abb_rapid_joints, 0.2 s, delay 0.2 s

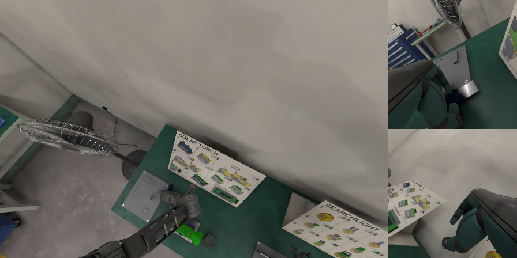R joints -37 64 -66 77 55 95 -19, 55 -399 999, 72 27 -64, 57 30 76, 17, tips 15 24 124, 15 69 125, 6 44 75, -10 40 66. L joints -10 0 -46 62 140 90 -35, 210 141 800, 5 14 -99, -10 -98 -14, 11, tips 17 -28 107, 18 -63 108, 6 -43 72, -10 -40 64. Torso joints 651. Base. Head 6 69. Camera 216 6 1789, 36 4 -93, 10 -99 0
T_ROB_R: MoveAbsJ [-37.1,64.4,-66.4,76.8,55.1,95.4,-18.8], vmax, fine, tool0;
T_ROB_R: g_MoveTo 17.0;
T_ROB_R: Set_thumb [15.4,24.3,124.5];
T_ROB_R: Set_index [15.3,68.9,125.1];
T_ROB_R: Set_middle [6.0,43.6,74.5];
T_ROB_R: Set_ring [-9.6,40.1,66.1];
T_ROB_L: MoveAbsJ [-9.8,0.1,-46.1,62.2,139.9,89.8,-34.8], vmax, fine, tool0;
T_ROB_L: g_MoveTo 10.6;
T_ROB_L: Set_thumb [17.3,-27.8,106.8];
T_ROB_L: Set_index [17.7,-63.5,108.2];
T_ROB_L: Set_middle [6.3,-43.3,71.9];
T_ROB_L: Set_ring [-10.0,-40.2,64.3];
Set_torso [651.3];
Set_base [0.0,0.0,0.0];
Set_head [5.8,68.8];

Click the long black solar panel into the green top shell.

T_ROB_R: Set_thumb [15.5,24.4,124.5];
T_ROB_R: Set_index [15.1,69.3,125.1];
T_ROB_R: Set_middle [6.4,43.6,74.2];
T_ROB_R: Set_ring [-10.1,40.1,65.9];
T_ROB_L: MoveAbsJ [-10.1,0.3,-46.1,62.9,139.8,90.1,-35.1], vmax, fine, tool0;
T_ROB_L: g_MoveTo 0.0;
T_ROB_L: Set_thumb [18.1,-31.7,104.8];
T_ROB_L: Set_index [18.6,-58.4,106.2];
T_ROB_L: Set_middle [6.3,-43.3,66.7];
T_ROB_L: Set_ring [-10.0,-40.2,59.2];
Set_base [0.0,0.1,0.0];
Set_head [5.7,68.8];
